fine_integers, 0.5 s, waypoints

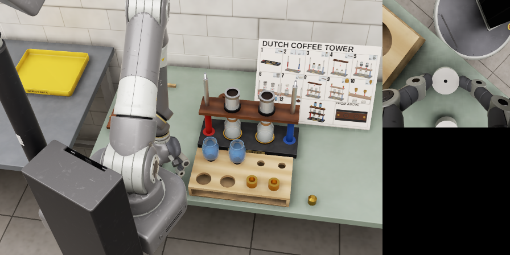R 326 128 36, -11 -14 -98, -86 50 3, 40, tips 0 -34 176, 30 119 162, 0 29 178, -30 117 163. Base. Camera -469 -606 1451, 53 42 -74, 55 -83 -7
32624,12778,3636,14834,-25761,907,3998,0,-3397,17573,3034,11880,16216,0,2931,17756,-3034,11733,16347,0,0,0

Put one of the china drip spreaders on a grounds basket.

37284,8191,12839,11018,-27506,506,2546,0,-2437,17302,3034,10541,17106,0,1499,17353,-3034,10679,17085,24,0,-2
